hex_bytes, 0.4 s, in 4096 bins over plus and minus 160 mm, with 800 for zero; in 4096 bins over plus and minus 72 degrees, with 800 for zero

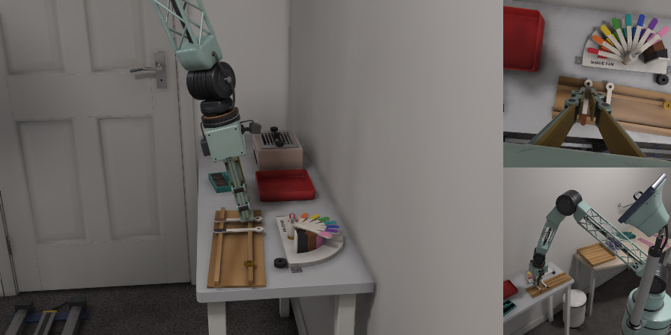R -27 608 1319, 21 98 1, 4 0 -100, 10. Base. Camera 649, -1 35 94, 100 2 0

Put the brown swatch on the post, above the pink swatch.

8398117668127F3794F4A800800800
